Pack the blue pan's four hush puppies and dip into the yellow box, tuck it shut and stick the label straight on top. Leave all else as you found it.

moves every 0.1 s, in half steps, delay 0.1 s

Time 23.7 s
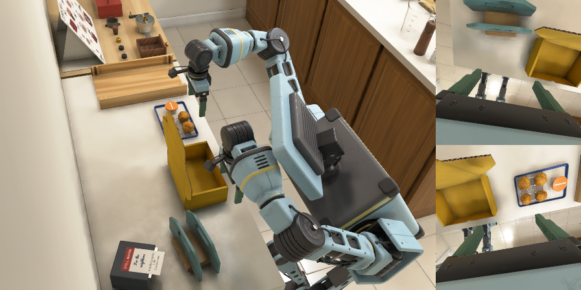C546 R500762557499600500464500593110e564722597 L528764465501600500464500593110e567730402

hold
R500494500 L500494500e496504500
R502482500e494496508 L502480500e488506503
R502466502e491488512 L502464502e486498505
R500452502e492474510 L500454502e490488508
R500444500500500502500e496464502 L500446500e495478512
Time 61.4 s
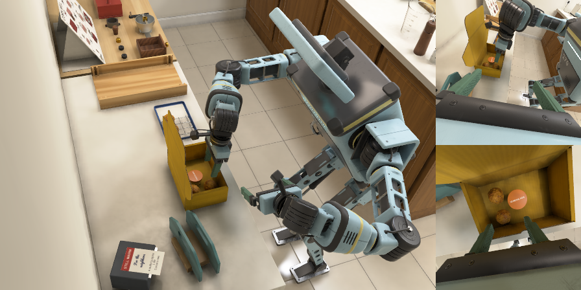C546 R512789510483598495472500596070e526751588 L549747455469550581594500535110e637749417

R443498594502532501500
R443500596502532501500
R443500594500532500500
R443502594500532500500e492500574
R443506594500532500500e495500571
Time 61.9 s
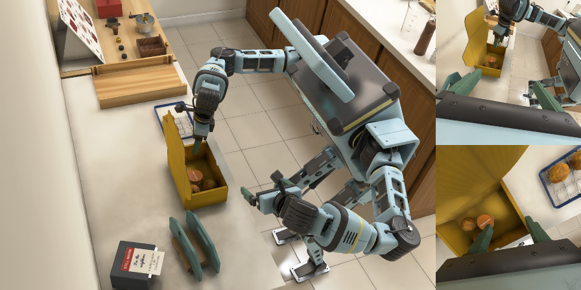C546 R497788535482598500501500600070e521751608 L549747455469550581594500535110e637749417

R444510592500532500500e498504568
R447522589503532499500e502512563
R448528587503530499500e504514557
R451530580500528500500e504514551
R457528569500524500500
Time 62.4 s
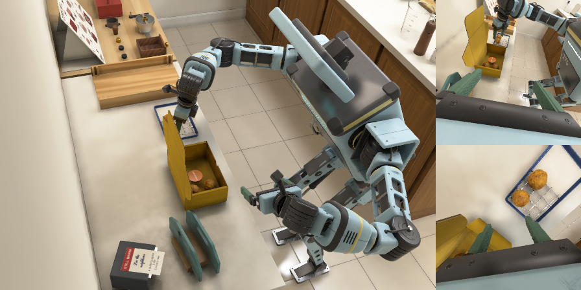C546 R483792559484599505530500595070e521753626 L549747455469550581594500535110e637749417

R472520547502518501500
R488508521
hold
hold
hold
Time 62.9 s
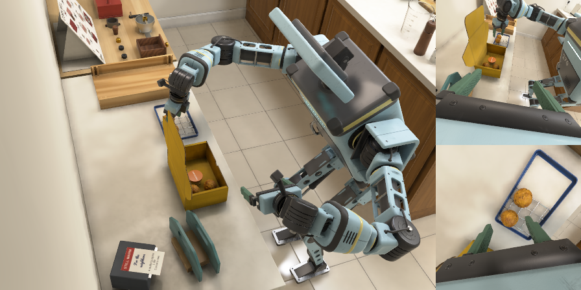C546 R477796570484598508542500591070e522755632 L549747455469550581594500535110e637749417

R504520501
R507542503
R503554503
R497552503
R495544502
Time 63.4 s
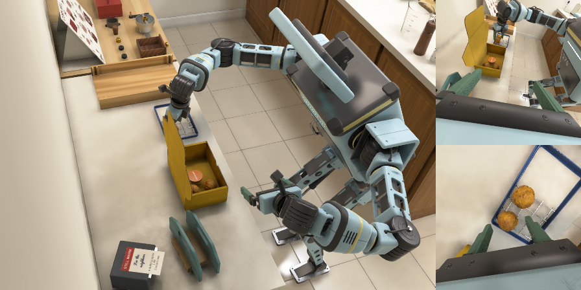C546 R477803570484598508542500591070e522759633 L549747455469550581594500535110e637749417

R495532502
R497518501
hold
hold
R500498500498500499471
hold
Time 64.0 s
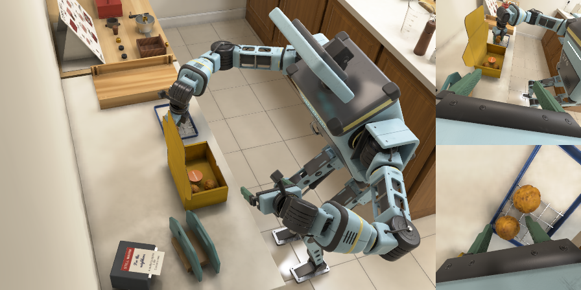C546 R476810571484598508542500591070e522762633 L549747455469550581594500535110e637749417

R500500500
hold
hold
hold
R502496501500500500497
R502472501
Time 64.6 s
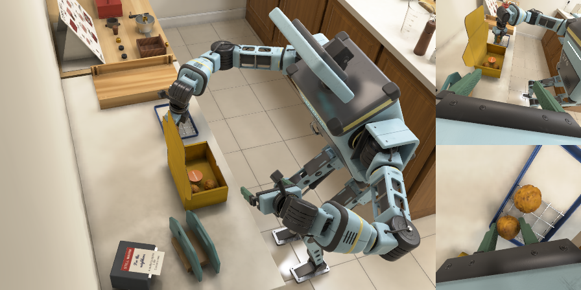C546 R476810571485599507542500591044e523763633 L549747455469550581594500535110e637749417

R503444499e498470499
R505422493501498503500e496458492
R511414483501496503500e496458483
R518428458502492501500e495464468
R523448432501486503500
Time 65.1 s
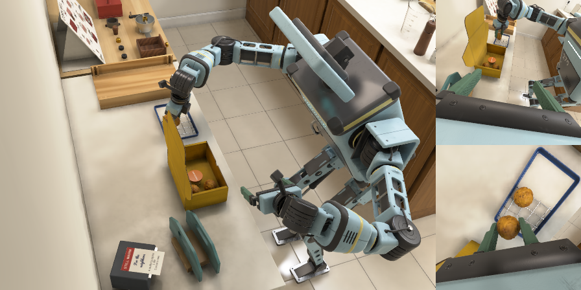C546 R478795569483598507541500591043e522755632 L549747455469550581594500535110e637749417

R528470414500482504500
R532484408500480504500
R531498407502480505500
R527502405502480505500e503490422
R521504403500482504500e508490422
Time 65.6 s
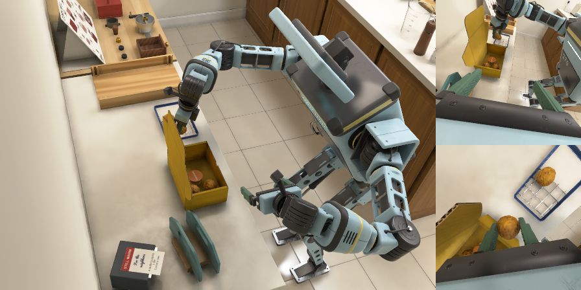C546 R485788547479598505526500597043e521751615 L549747455469550581594500535110e637749417

R514504407500484504500e514494424
R507508417500484504500
R506506434500486504500
R504506461
R500500487
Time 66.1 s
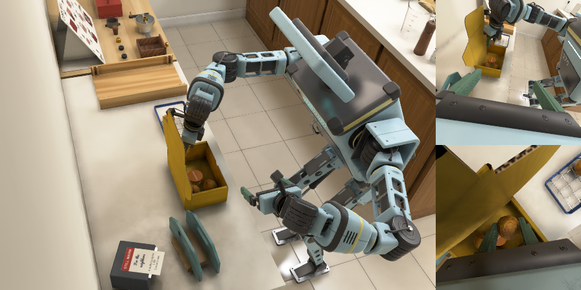C546 R488789525475597503511499599043e524750595 L549747455469550581594500535110e637749417

hold
hold
R500530500
R500560500
R500578500
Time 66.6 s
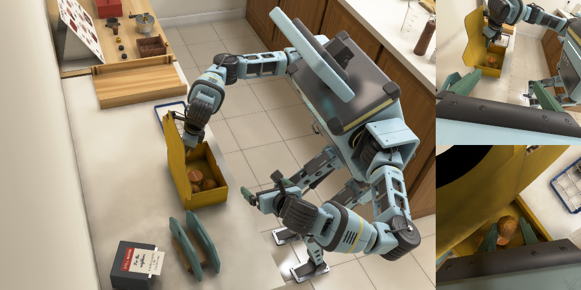C546 R488790523474597503510500599043e524751594 L549747455469550581594500535110e637749417

R500576500e500538506
R500566500e500530504
R500550500e501522503
R500530500498500499500
R500516500498500499508
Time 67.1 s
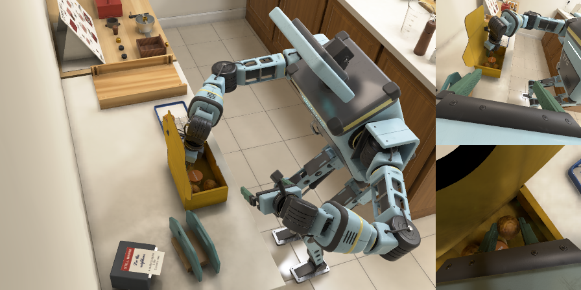C546 R488810523474597503510500599043e524760595 L549747455469550581594500535110e637749417

hold
hold
hold
R500494500
R505462498
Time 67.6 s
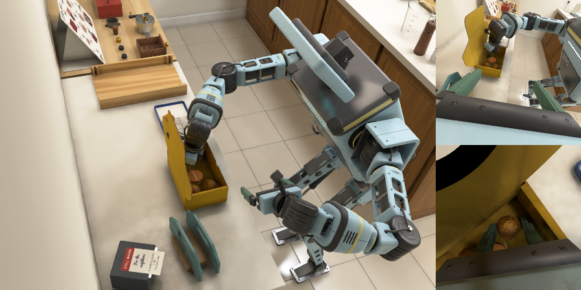C546 R488812523474597502510500599051e524761595 L549747455469550581594500535110e637749417

R510426495
R512402502
R509402516502498501519e496446511
R492428550501490498500e488460544
R477462583501482496500e483484579
